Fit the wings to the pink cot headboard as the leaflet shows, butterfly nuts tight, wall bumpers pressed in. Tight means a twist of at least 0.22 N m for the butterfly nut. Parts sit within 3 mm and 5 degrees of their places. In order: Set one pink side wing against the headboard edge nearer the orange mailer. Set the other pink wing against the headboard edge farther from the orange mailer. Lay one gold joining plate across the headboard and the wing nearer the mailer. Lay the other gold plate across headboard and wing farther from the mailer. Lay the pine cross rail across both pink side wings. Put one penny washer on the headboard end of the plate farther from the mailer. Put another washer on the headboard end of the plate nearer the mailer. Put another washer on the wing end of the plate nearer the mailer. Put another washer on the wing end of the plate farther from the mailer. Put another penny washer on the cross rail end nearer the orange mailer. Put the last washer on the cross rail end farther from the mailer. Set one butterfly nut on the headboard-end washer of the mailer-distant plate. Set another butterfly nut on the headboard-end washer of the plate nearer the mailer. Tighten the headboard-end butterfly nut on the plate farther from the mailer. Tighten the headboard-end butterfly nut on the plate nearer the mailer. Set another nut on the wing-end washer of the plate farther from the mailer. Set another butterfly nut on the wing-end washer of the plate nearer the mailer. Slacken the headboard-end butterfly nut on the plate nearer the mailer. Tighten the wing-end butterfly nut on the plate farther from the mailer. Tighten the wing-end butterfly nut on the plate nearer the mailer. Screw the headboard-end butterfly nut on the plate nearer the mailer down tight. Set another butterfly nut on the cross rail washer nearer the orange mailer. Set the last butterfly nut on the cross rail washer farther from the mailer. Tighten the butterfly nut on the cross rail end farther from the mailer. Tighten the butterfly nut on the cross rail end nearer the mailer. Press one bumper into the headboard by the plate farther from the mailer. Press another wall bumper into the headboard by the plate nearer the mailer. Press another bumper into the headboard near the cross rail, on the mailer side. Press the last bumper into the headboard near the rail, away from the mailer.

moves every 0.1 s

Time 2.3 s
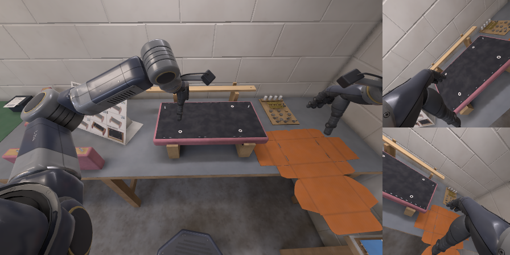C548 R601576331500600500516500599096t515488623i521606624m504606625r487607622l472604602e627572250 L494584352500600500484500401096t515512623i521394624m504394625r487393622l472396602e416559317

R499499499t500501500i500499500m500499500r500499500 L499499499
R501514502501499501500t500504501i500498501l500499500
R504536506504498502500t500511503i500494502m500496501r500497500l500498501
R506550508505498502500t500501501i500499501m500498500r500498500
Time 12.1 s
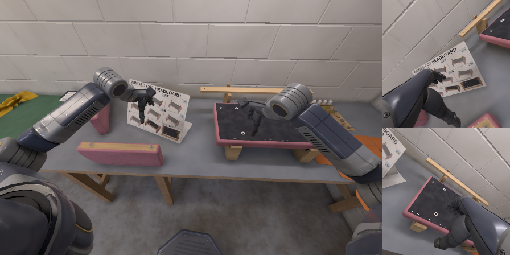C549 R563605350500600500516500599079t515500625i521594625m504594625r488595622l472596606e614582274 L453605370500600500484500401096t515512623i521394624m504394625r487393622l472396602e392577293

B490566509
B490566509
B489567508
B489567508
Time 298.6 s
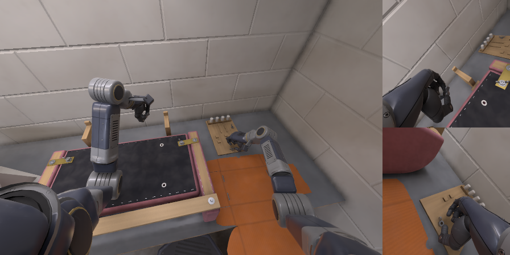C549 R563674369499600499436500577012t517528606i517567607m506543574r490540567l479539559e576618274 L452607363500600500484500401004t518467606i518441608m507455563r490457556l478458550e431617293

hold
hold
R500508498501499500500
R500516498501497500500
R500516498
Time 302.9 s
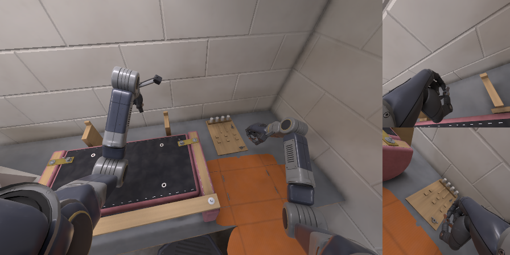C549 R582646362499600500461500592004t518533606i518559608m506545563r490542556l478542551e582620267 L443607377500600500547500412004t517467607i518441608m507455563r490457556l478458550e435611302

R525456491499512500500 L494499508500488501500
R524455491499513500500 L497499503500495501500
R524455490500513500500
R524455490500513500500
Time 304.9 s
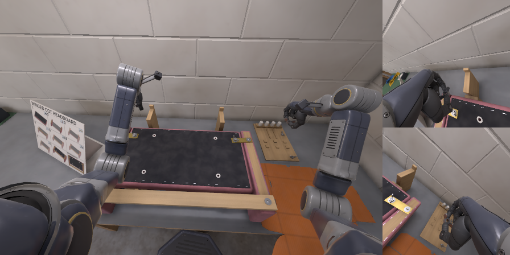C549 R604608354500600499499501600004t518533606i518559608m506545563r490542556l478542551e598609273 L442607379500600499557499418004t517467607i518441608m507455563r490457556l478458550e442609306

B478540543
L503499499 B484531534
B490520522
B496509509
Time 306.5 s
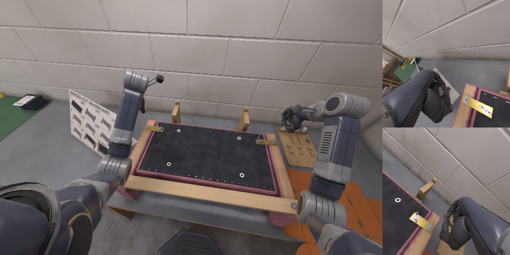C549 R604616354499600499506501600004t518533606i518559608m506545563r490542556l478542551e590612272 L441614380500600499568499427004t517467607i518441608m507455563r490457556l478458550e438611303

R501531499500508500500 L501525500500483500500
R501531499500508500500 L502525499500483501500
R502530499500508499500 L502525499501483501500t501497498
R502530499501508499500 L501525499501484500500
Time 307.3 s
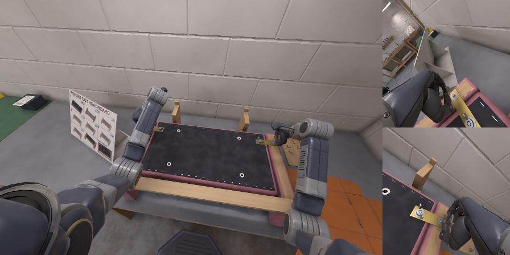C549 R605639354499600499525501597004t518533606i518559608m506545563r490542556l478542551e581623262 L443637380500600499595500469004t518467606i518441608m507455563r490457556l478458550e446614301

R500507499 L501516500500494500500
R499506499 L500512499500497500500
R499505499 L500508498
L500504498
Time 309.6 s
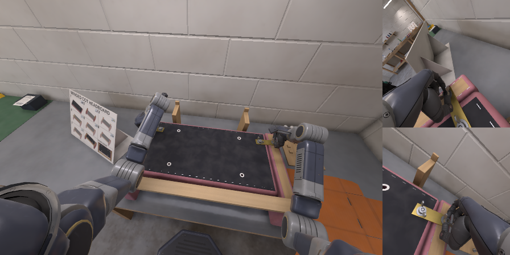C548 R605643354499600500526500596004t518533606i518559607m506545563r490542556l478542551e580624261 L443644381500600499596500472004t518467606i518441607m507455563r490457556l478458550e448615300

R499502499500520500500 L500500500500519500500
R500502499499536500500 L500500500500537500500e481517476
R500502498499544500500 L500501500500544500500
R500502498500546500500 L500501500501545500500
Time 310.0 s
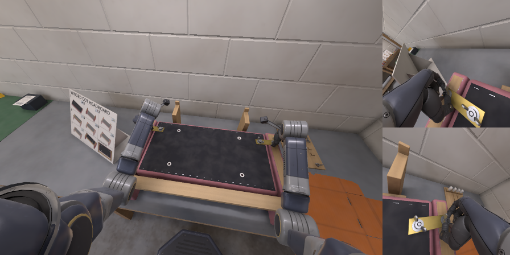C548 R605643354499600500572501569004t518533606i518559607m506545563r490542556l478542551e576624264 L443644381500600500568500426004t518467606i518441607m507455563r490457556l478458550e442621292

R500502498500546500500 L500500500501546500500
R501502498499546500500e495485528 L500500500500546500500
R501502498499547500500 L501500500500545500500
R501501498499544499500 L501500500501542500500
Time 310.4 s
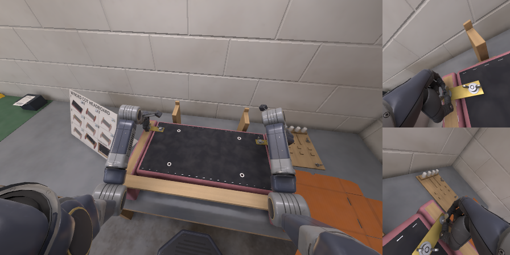C548 R605644354499600501600501507004t518533606i518559607m506545563r490542556l478542551e573619275 L443645381500600500505500400004t519467606i518441607m507455563r490457556l478458550e435624284

R500498498499527499500 L500497500501526500500
R501496498 L500495499500509500500
R501496499 L500495499
hold
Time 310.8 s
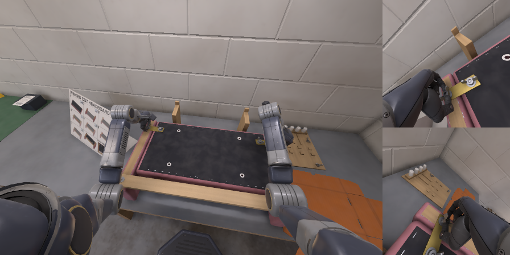C549 R605643353500600500600500492004t518533606i518559607m506545563r490542556l478542551e571615280 L443644381500600500489500401005t519468607i518442607m507455563r490457556l478458550e432623284

hold
hold
R500498498
R500497498
R501497498
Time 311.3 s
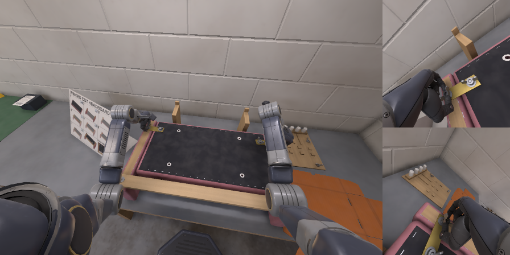C549 R605642353500600500600500492004t518533606i518559607m506545563r490542556l478542551e571615280 L443644381500600501490501401005t519468607i518442607m507455563r490457556l478458550e433623283

Lt498496497
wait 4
R500500498
hold
hold
hold
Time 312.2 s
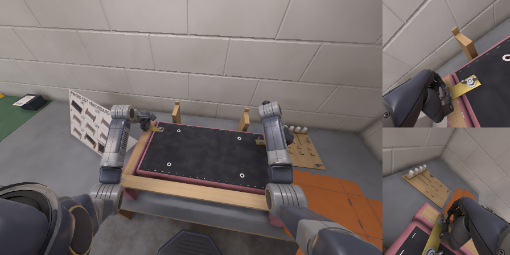C549 R605642353500600500600500492004t518533606i518559607m506545563r490542556l478542551e571615280 L443644381500600501490501401005t519468608i518442608m507455563r490457556l478458550e433623283

R501496498
R501493498501499500500
R500495498501493500500
R500498498500485500500
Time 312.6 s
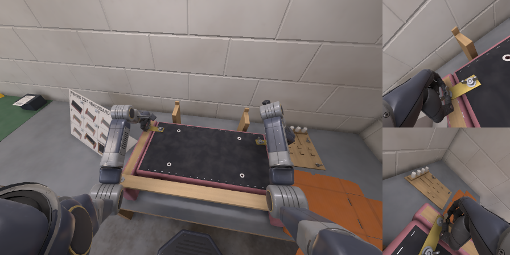C549 R605641353500600501600500500004t518533606i518559607m506545563r490542556l478542551e572616279 L443644381500600501490501401005t519468608i518442607m507455563r490457556l478458550e433623283

R500499499500482500500
R500500499500482500500
R500500499500482500500
R501500498500482500500
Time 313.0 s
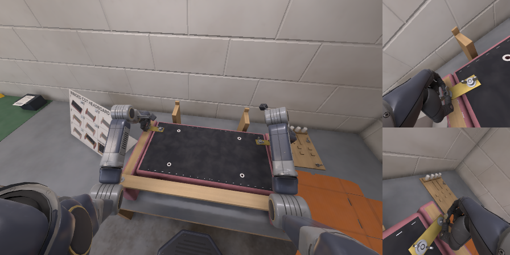C549 R605641353500600500596500528004t518533606i518559607m506545563r490542556l478542551e573619273 L443644381500600501490501401005t519468608i518442608m507455563r490457556l478458550e433623284

R500500498501482500500t500504498i501496499r500501499
R500500499501482500500
R500500499500482500500 Lt497495496i501504498
R501499499500483500500
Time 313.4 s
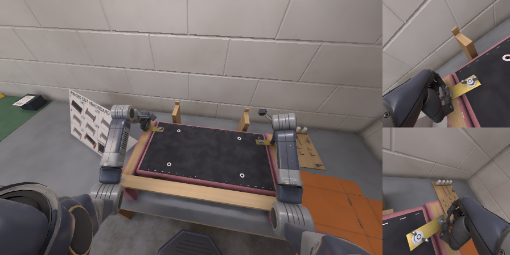C549 R605641354500600500585500553003t518533606i519559608m506545563r490543556l478542551e574622268 L443644381500600501490501401005t519468608i519442608m506455563r490457556l478458550e433623284

R501500498500483500500
R500500499501482500500e507503491
R500500499501482500500 L500496499
R500499498500482500500
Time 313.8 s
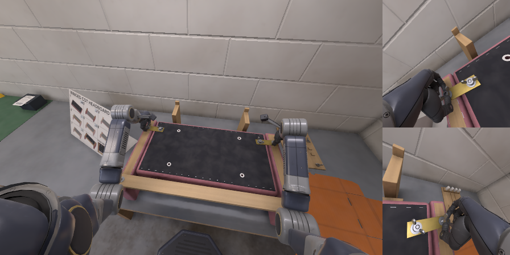C549 R605641354500600500567500574003t518533606i519559608m506545563r490543556l478542551e576624264 L443644381500600501490501401005t518468608i519442608m507455563r490457556l478458550e432623284

R500500498500482500500
R500500499501482500500
R500500499500482500500
R500500498500482500500
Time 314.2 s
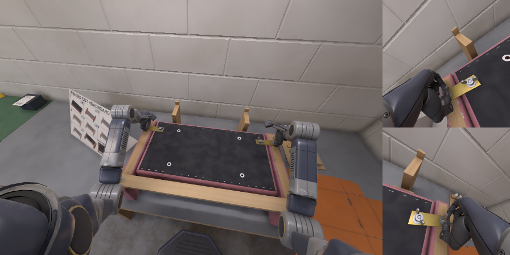C549 R605641354500600500543500590003t518533606i519559608m506545563r490543556l478542551e578624262 L443644381500600501490501401005t518468608i519442608m507455563r490457556l478458550e433623284

R500499499500482500500
R501500498500484500500
R501499498501490500500
R500499499
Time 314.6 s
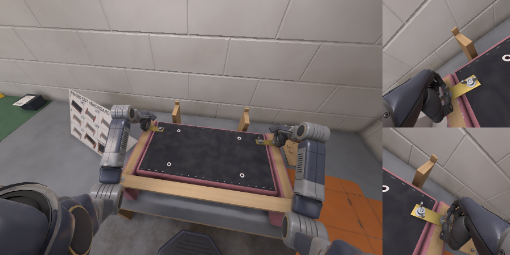C549 R605642354500600500525499597003t518533606i519559608m506545563r490543556l478542551e580624261 L443644381500600501490501401005t518468608i519442608m507455563r490457556l478458550e432623284

hold
hold
R499500498
R499501498
R499502499
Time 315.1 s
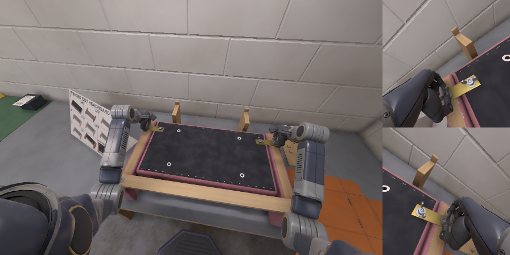C549 R605642354500600501525499597003t518533606i519559608m506545563r490543556l478542551e580624260 L443644381500600501490501401005t518468608i519442608m506455563r490457556l478458550e432623284

R500503499
R500504498
R500503498
R500503498499500500500
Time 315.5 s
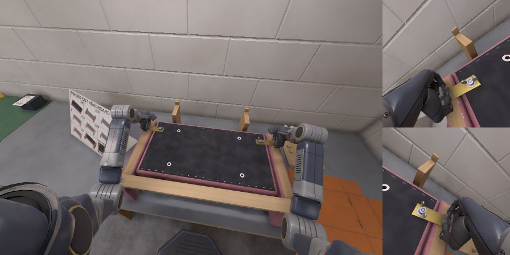C549 R605643354500600501525499597003t518533606i519559608m506545563r490543556l478542551e580624260 L443644381500600501490501401005t518468608i519442608m507455563r490457556l478458550e433623284

R500504498
R500504498
R500504498500503500500
R500503497500519500500
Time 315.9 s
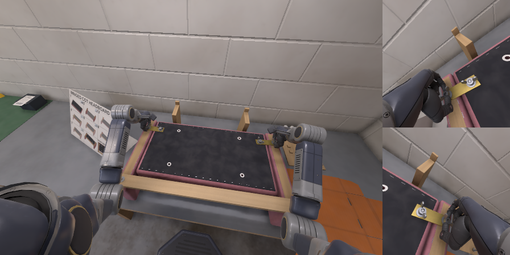C549 R605644354500600501531499595003t518533606i519559607m506545563r490543556l478542551e579624260 L443644381500600501490501401005t518468608i519442608m507455563r490457556l478458550e433623284

R500503497499536501500
R501503497499544501500 Li500503499
R501503497499547500500
R502503497499547499500
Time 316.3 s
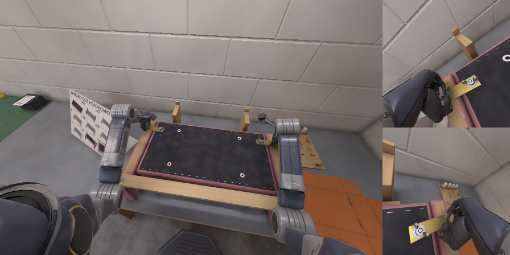C548 R605644354500600500583500556003t518533606i519559607m506545563r490543556l478542551e575624266 L443643382500600501490501401004t517467607i518442608m507455563r490457556l478458550e433623284

R502504497499546499500
R502504498499546500500e496481532
R501503498499543500500
R501500497499527500500
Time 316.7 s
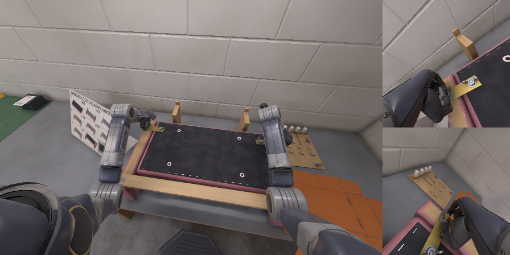C548 R605644354500600500600500496003t517533606i519559608m506545563r490543556l478542551e572617279 L443643382500600501490501401004t517467607i518442608m507455563r490457556l478458550e433623285

R501496498499510500500 Lt500496497i501504498
hold
hold
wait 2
R500499500
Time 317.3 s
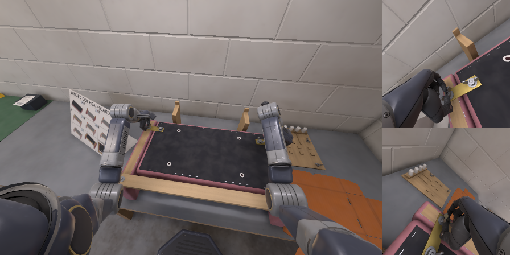C548 R605643354500600499600500492003t517534606i519559608m506545563r490543556l478542551e571615281 L442643382500600501490501401004t517467607i519442608m507455563r490457556l478458550e432623285

hold
hold
hold
R501498500
R501497500
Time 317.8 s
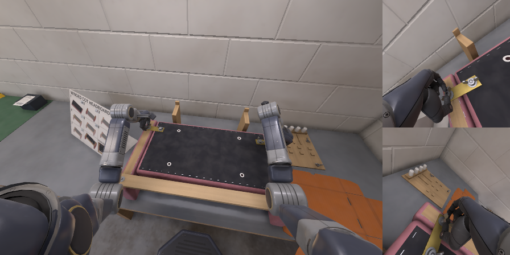C548 R605643354500600499600500492003t517534606i519559608m506545563r490543556l478542551e572615281 L442643382500600501490501401004t517467607i519442608m507455563r490457556l478458550e432623285

hold
R500499499
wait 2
R500496499t501503499i500495497
R500493499501499500500
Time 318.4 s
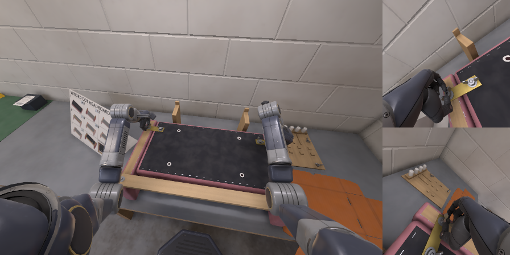C548 R605642354500600499600500492003t518534606i518559608m506545563r490543556l478542551e572614281 L442643382500600501490501401004t517467607i519442608m507455563r490457556l478458550e432623285

R500495500501492500500
R500499500500485500500
R500500499500483500500
R501499499500482500500
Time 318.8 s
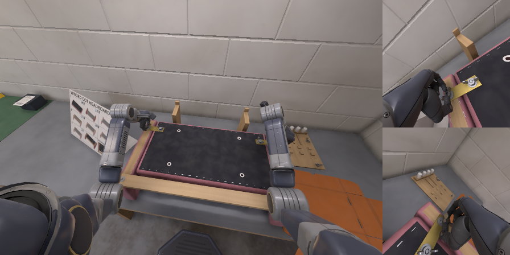C548 R605641354500600500599500510003t518533606i518559608m506545563r490543556l478542551e573617278 L442643382500600501490501401004t517467607i519442608m507455563r490457556l478458550e432623285

R500500499500482500500
R500500499500482500500
R500500500500482500500
R501500500501482500500
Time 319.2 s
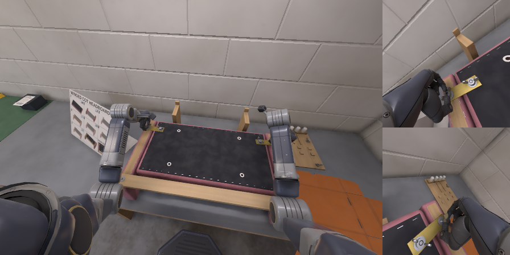C548 R605641354500600499593500538003t518533606i518559608m506545563r490543556l478542551e574621272 L442643382500600501490501401004t517467607i519442608m506455563r490457556l478458550e432623285

R500500499501482501500
R500500499500483501500
R501500499500483500500
R501500500500482500500
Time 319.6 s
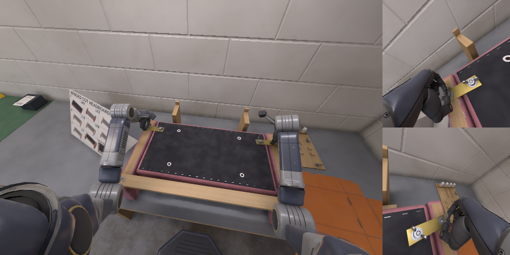C548 R605641354500600500579500562003t518533606i518559608m506545563r490543556l478542551e575623267 L442643382500600501490501401004t517467607i519442608m507455563r490457556l478458550e432623285

R500500500500482500500
R500500499501482500500
R500500499501482500500
R500500499500482500500
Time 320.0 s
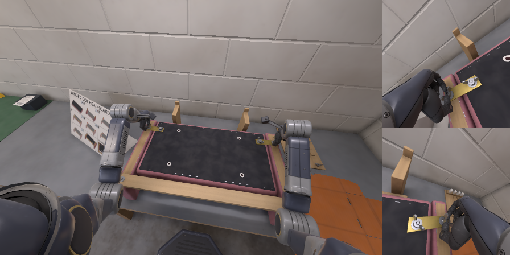C548 R605641354500600500558500581003t518533606i518559608m506545563r490543556l478542551e576624264 L442643382500600501490501401004t517467607i519442608m507455563r490457556l478458550e432623285

R500500500500482500500
R500500499500482501500
R501500499500483501500
R501500500500484500500e510498498
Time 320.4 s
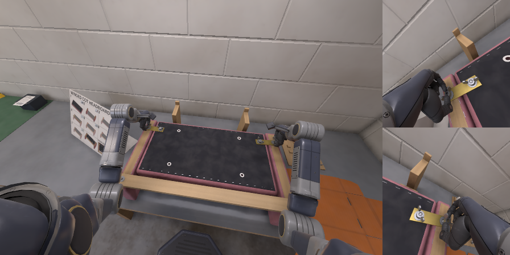C548 R605641354500600500534500594003t518533606i518559608m506545563r490543556l478542551e579624262 L442643382500600501490501401004t517467607i519442608m507455563r490457556l478458550e432623285

R500500500500490500500
hold
hold
hold
hold
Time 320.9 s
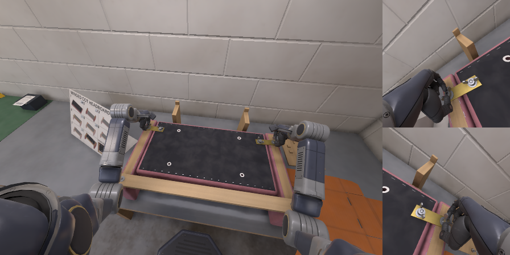C548 R605641355500600500526500597003t518533606i518559608m506545563r490543556l478542551e581623262 L442642382500600501490501401004t517467607i519442608m507455563r490457556l478458550e432623285

R500501499
R500503500
R500504500
R500503500
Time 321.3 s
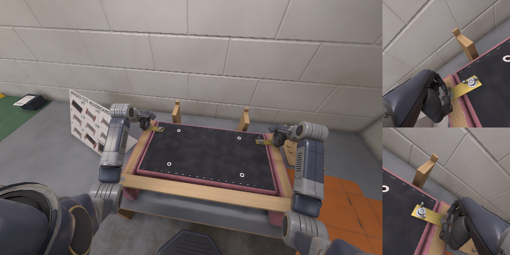C548 R605643355500600500526500597003t518533606i518559608m506545563r490543556l478542551e580623262 L442642382500600501490501401004t517467607i519442608m507455563r490457556l478458550e432623285

R500503499
R500503499
R500503499
R500503499
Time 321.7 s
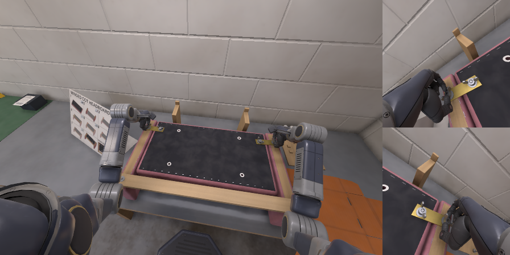C548 R605644355500600500526500597003t518533606i518559607m506545563r490543556l478542551e580624262 L442642382500600501490501401004t517467607i519442608m507455563r490457556l478458550e432623285

hold
R500502499500503500500
R500503499500519500500
R500503498499536500500
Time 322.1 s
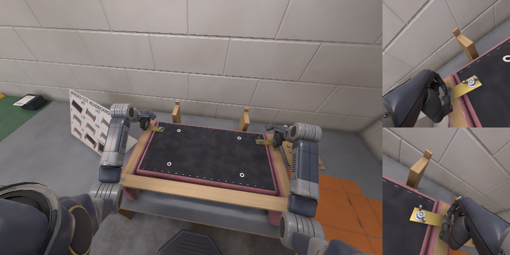C548 R605644355500600500544500590003t518533606i518558606m506545563r490543556l478542551e579624262 L442642382500600501490501401004t517467607i519442608m507455563r490457556l478458550e432623285

R500502498499544500500
R501502498500546500500
R502502498500546500500
R502502497499546500500 Lt501495496
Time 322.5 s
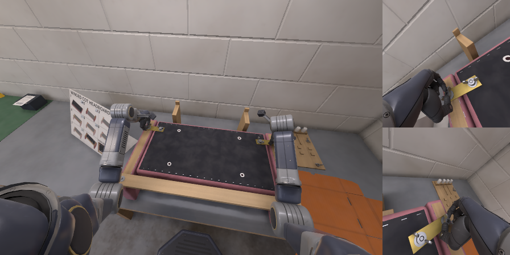C548 R605644355499600501591500541003t518533606i519558606m506545563r490543556l478542551e574622269 L443642382500600501490501401004t517467607i519442608m507455563r490457556l478458550e433623285

R501502497499547500500
R500502498499544500500
R500498498500527500500
R500496498
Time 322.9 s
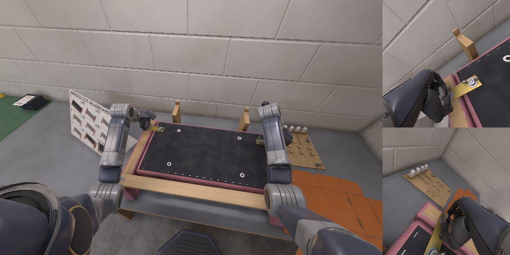C548 R605644354499600501600501492004t518533606i518559607m506545563r490543556l478542551e571615281 L442642382500600501490501401004t517467607i519442608m507455563r490457556l478458550e432623285

R501496499
hold
hold
hold
R500498499
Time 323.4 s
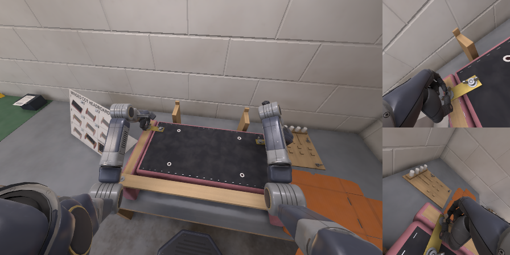C548 R605643354499600500600501492004t518533606i518559607m506545563r490543556l478542551e571615281 L442642382500600501490501401004t517467607i519442608m507455563r490457556l478458550e432623285

R500497499
hold
hold
hold
R500496499
